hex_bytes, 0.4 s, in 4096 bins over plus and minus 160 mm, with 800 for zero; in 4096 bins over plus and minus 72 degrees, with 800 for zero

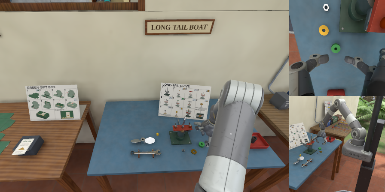R 423 842 567, -1 100 5, -4 -5 100, 43, tips 0 -34 158, 30 124 157, 0 32 160, -30 122 160. Base. Camera 927, 0 63 78, 100 0 0

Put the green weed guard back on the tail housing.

8077F092B7ED806801B7E800800800800800800800800800800800800800800800
